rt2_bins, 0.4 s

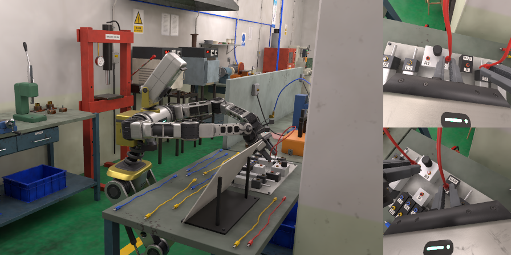R 660 55 123, 55 40 -74, 59 -80 1, 13. L 675 161 129, 68 -12 -73, -20 -98 -2, 13. Base. Camera 874 -1767 672, -31 92 -22, 94 33 4

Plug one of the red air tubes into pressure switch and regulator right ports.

0 138 137 110 132 124 125 255 138 128 110 122 124 132 255 128 128 128
